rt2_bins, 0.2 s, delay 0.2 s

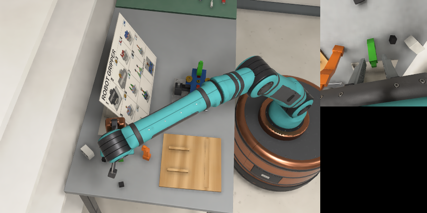R 963 109 898, -8 -35 -93, 97 -23 0, 38. Camera 1012 660 2082, -18 -49 -85, -95 32 2

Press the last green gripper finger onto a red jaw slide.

0 128 128 126 128 128 128 167
